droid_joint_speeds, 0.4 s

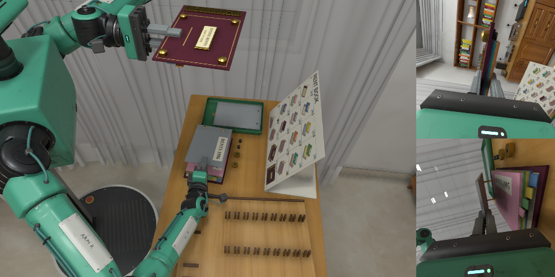R joints 49 55 -88 103 19 21 -54, 545 -110 88, 37 92 -12, -6 -10 -99, 4. L joints 111 8 -71 117 30 -89 -6, 494 -147 640, 90 -44 -2, -3 -2 -100, 19. Torso joints 672. Base. Camera 436 -737 1014, 12 61 -78, 97 -23 -3

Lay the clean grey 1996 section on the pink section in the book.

[0.05, -0.01, -0.07, 0.00, -0.03, -0.07, 0.06, 1.00, 0.00, 0.00, 0.00, 0.00, 0.00, 0.00, 0.00, 1.00, 0.000, 0.000, 0.000, 0.000]
